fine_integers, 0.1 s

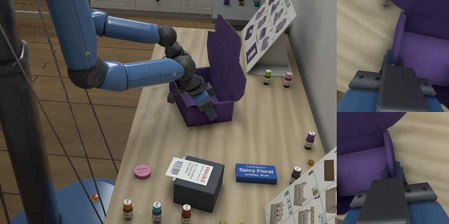R 506 -79 38, 48 5 -87, 5 -100 -3, 17. L 492 158 24, 44 2 -90, 5 -100 0, 13. Base. Camera 123 -1149 851, 17 79 -58, 98 -20 2
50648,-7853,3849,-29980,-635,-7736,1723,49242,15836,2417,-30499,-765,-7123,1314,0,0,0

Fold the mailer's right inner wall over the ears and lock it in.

50566,-8058,2602,-30502,-675,-6881,2025,49314,15971,1883,-30385,-795,-7562,0,-2,7,0
